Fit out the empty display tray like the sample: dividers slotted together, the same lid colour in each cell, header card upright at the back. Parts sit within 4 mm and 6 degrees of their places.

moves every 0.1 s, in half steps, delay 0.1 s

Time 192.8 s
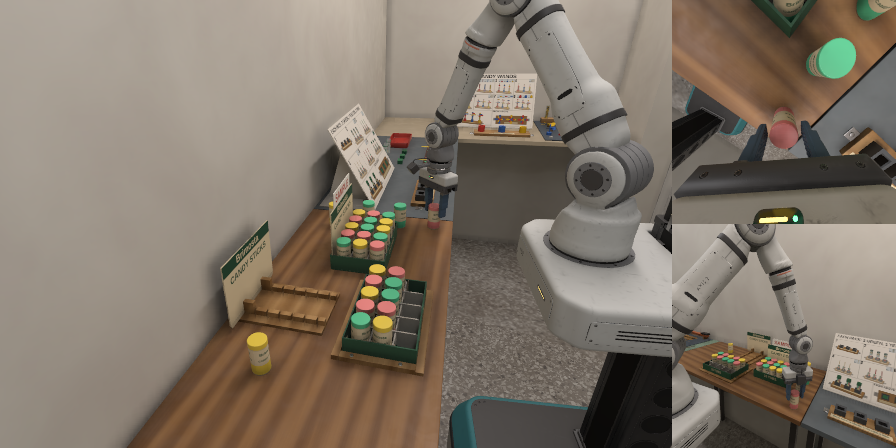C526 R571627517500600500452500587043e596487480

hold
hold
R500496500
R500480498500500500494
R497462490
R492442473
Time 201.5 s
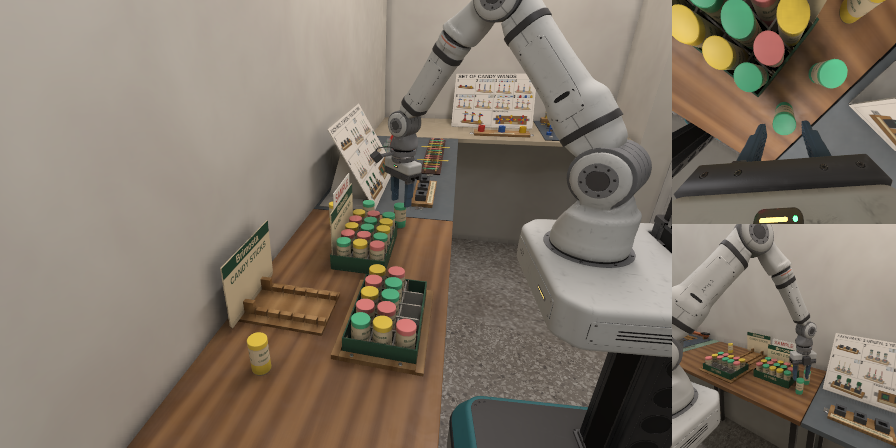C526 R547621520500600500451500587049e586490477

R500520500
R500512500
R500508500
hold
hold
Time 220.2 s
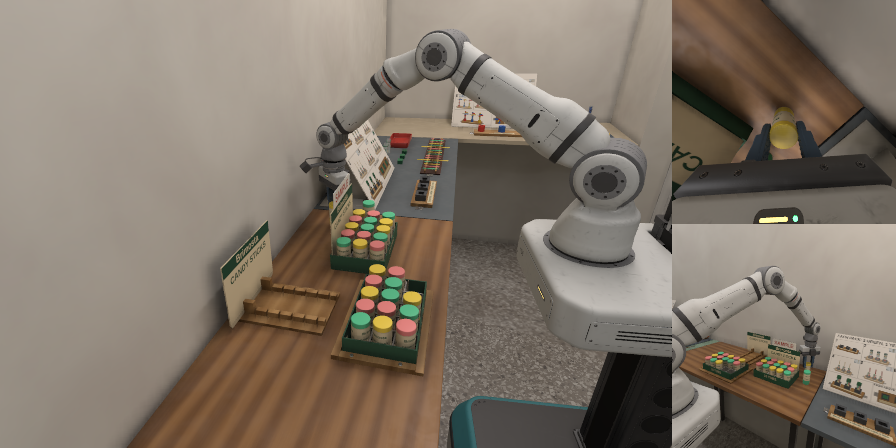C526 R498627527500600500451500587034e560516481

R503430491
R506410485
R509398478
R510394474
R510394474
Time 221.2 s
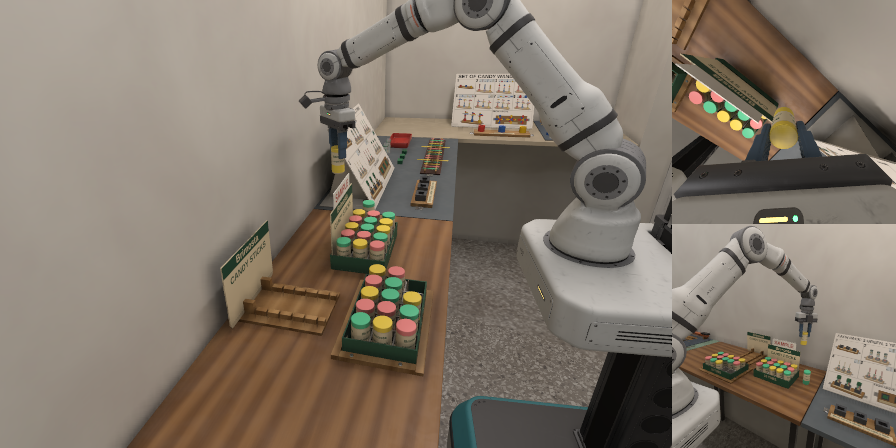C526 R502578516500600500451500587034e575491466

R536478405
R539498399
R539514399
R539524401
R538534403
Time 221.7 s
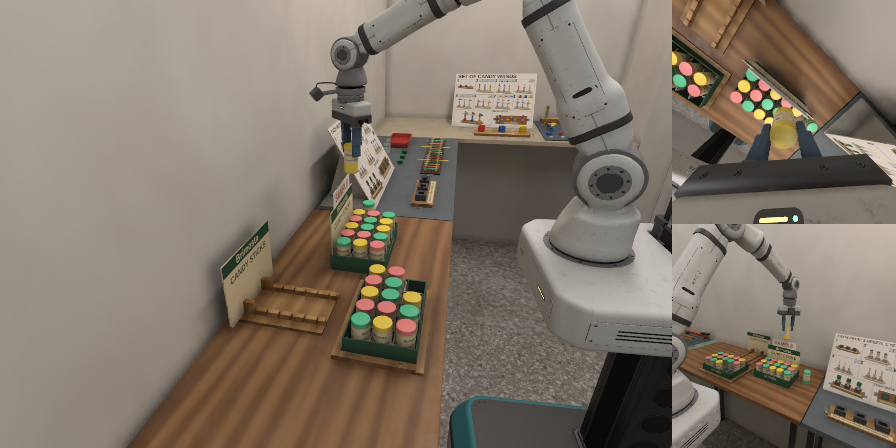C526 R511574492500600501451499587034e587479452

R536540405
R536542405
R538542405
R538542405
R536542407
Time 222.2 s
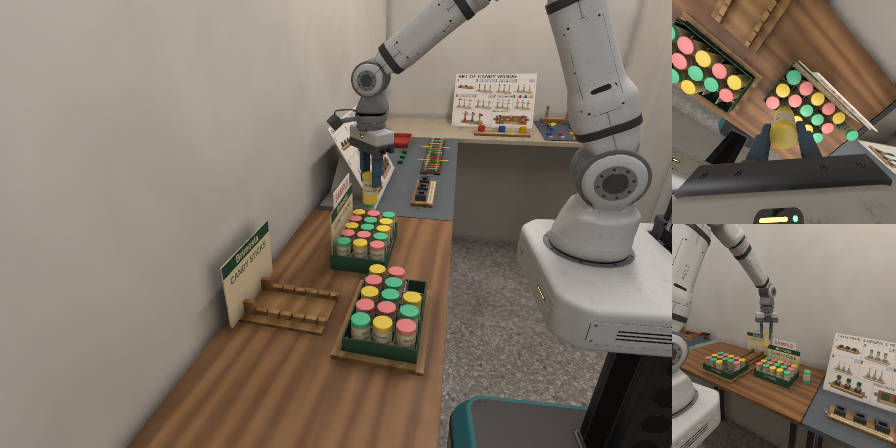C526 R521584466500600501451499587034e594474441

R536542407
R536542405
R536542405
R536542407
R535542410
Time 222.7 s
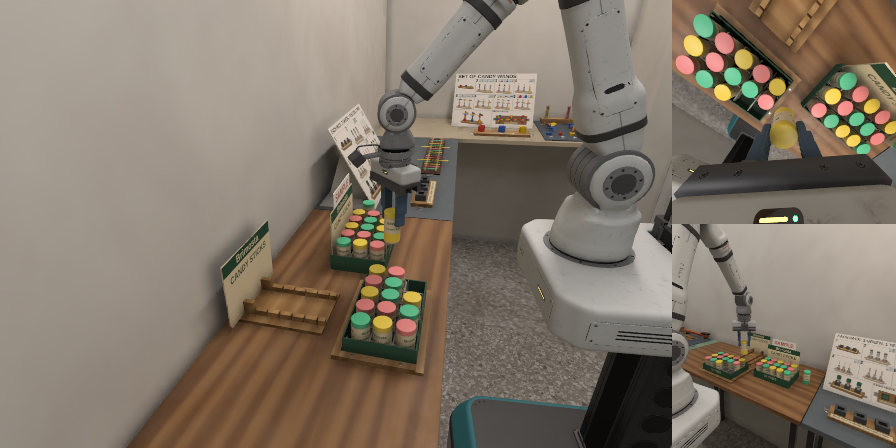C526 R531596440500600501451499587034e596472433

R532538416
R526530433
R519522453
R509510476
hold
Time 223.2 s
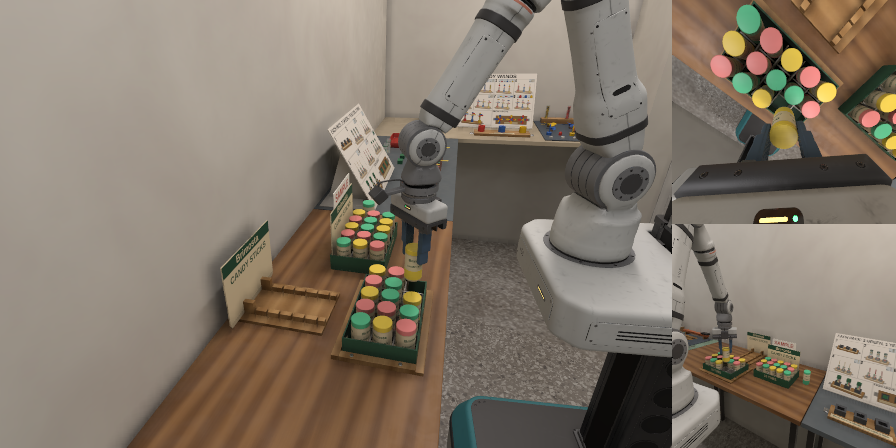C526 R539606420500600500451500587034e594473426

R500500500
hold
R500504500
R500522500
R500544500
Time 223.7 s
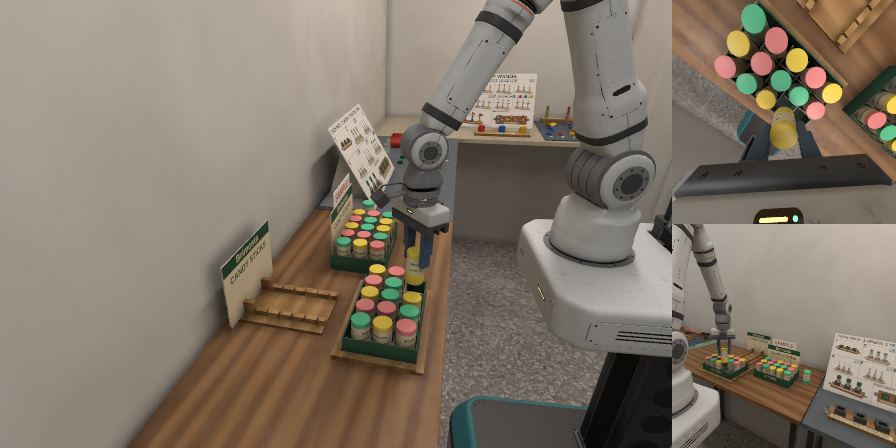C526 R539606419500600500451500587034e594473425

R500554498
R500554500
R500550500
R500544500
R500534500
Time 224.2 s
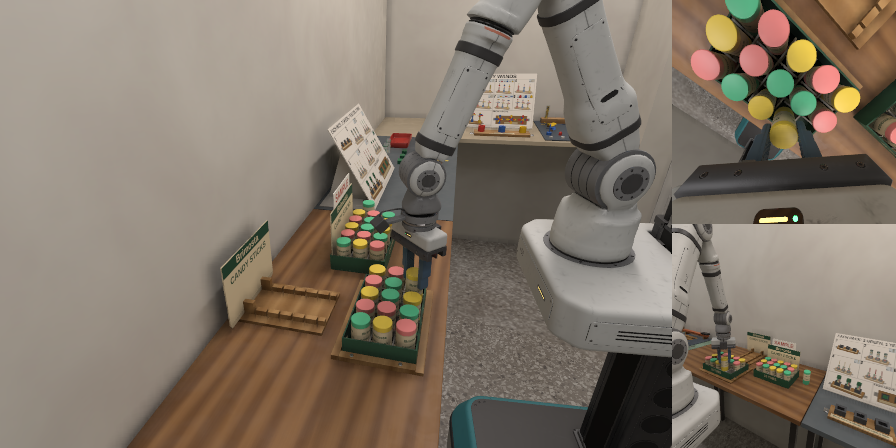C526 R539620419500600500451500587034e581479424

R502524500
R502514500
R500508500500500500515
hold
hold
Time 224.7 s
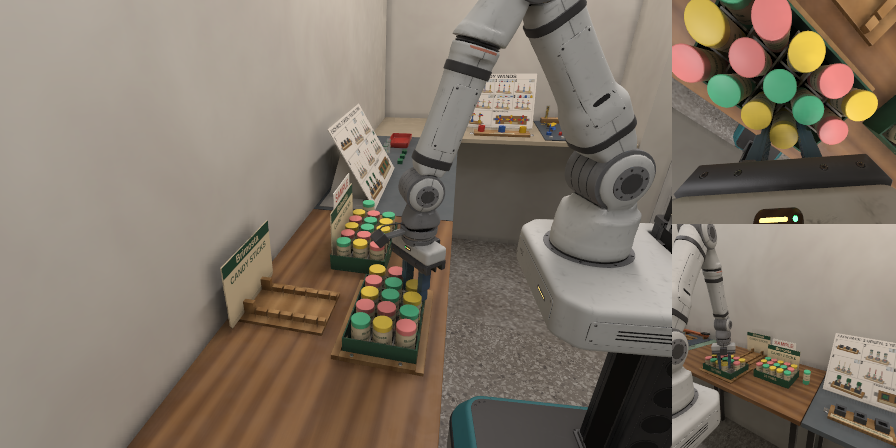C526 R539626419500600500451500587034e576482423

hold
hold
hold
R500498500
R500482500
R500462502
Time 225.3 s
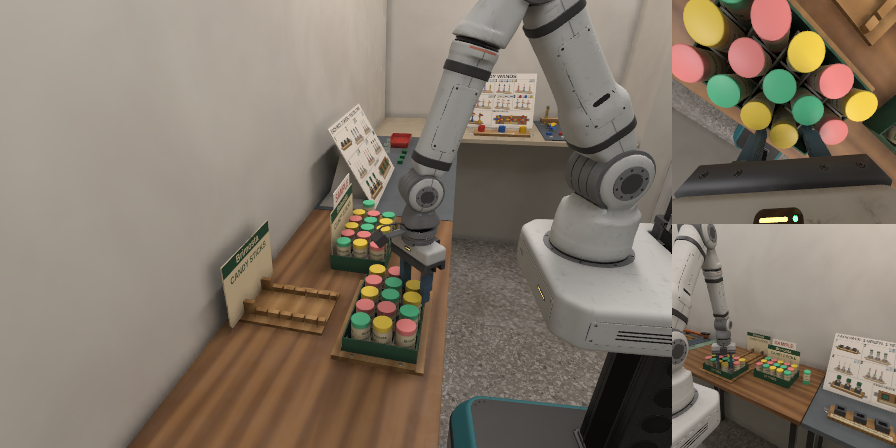C526 R539626419500600500451500587049e576482423

R500440512
R496432527
R491454558
R487486587
R483502602
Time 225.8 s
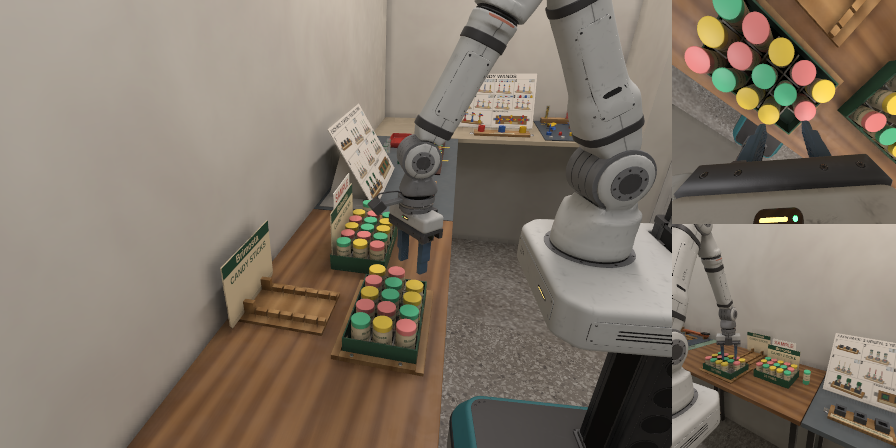C526 R538612428500600500451500587049e588476428

R484504606
R486502605
R485504603
R485504603
R486504605
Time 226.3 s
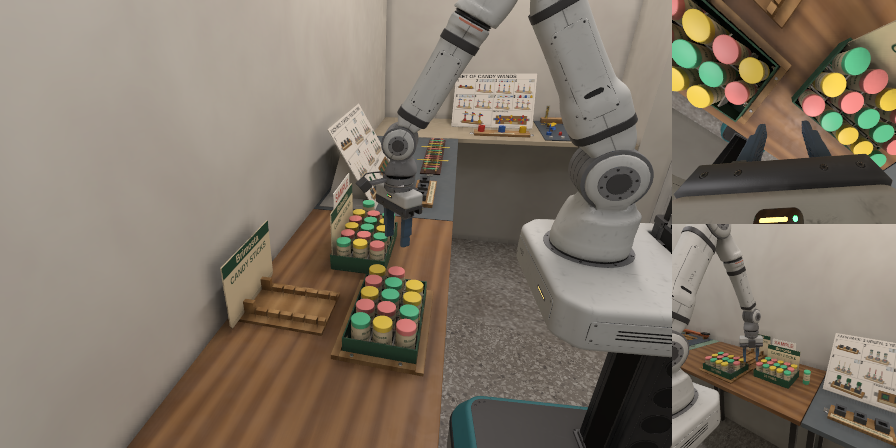C526 R534613456500600499451501587049e585478441

R484504606
R484504606
R484504604
R485502603
R485502603
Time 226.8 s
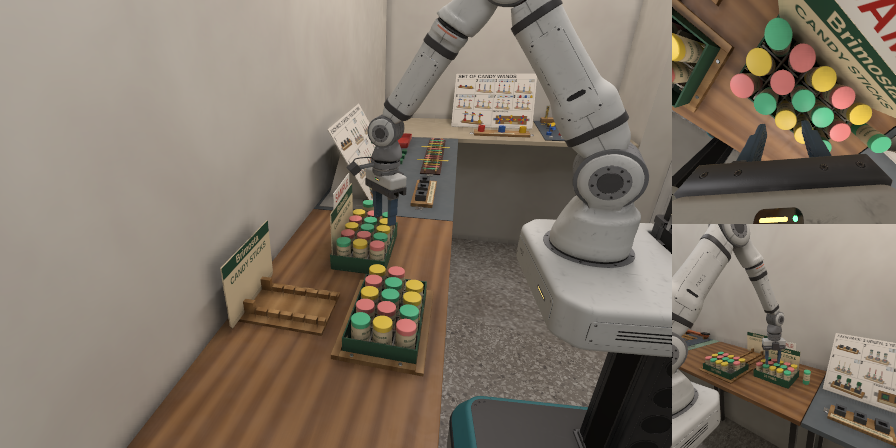C526 R530614484500600499451501587049e581483455

R484504604
R484504604
R485502603
R487502597
R487502589
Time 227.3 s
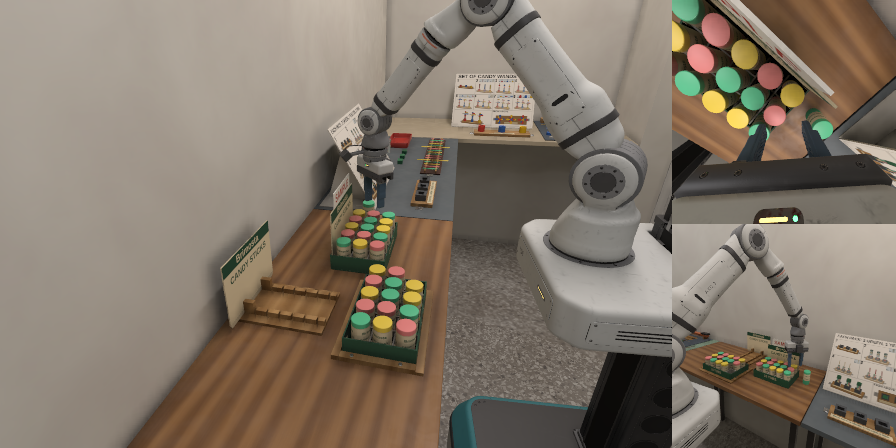C526 R526614513500600500451501587049e578491470

R489502571
R493502550
R498500527
hold
hold
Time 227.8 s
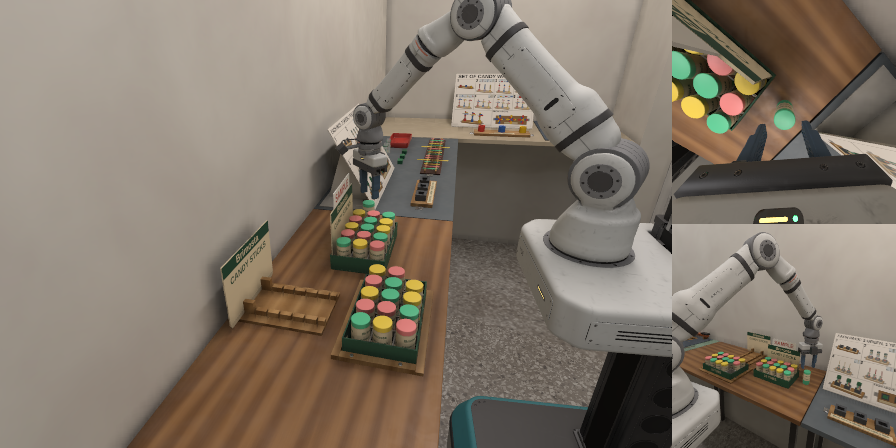C526 R524615527500600500451500587049e576497478

hold
R500530500
R498556500
R498554500
R500536500
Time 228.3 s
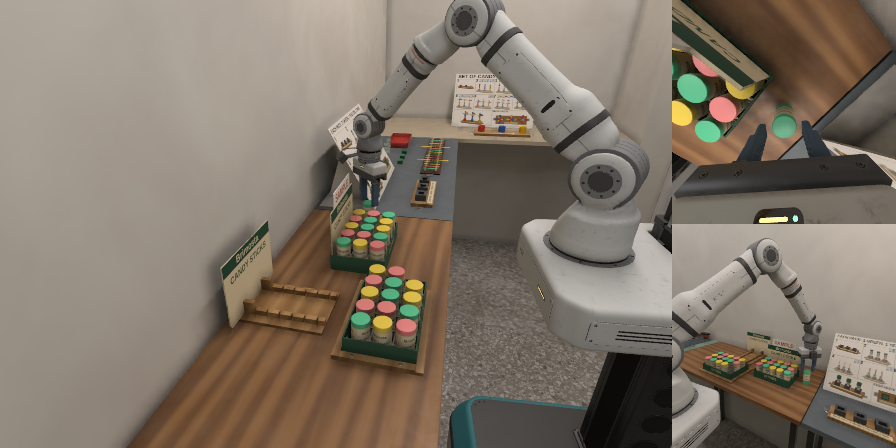C526 R524623527500600500451500587049e574500480

R502520498
R500514500
hold
hold
R502498500500500500480
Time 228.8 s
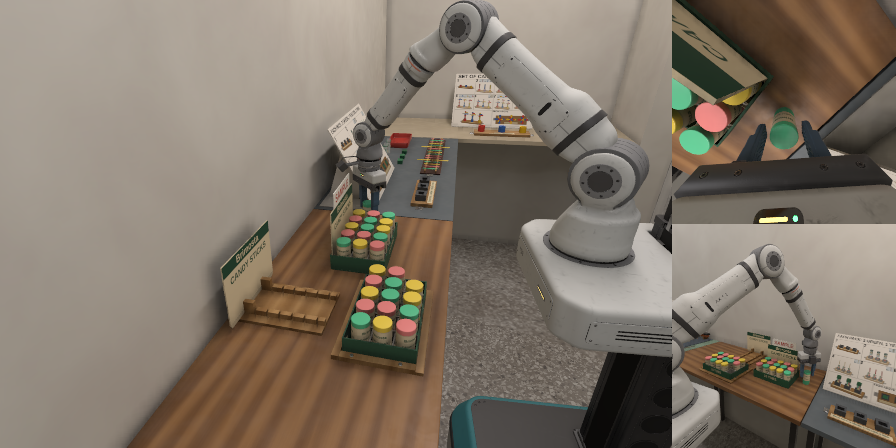C526 R524627527500600500451500587049e572503482

hold
hold
R500500500
hold
hold
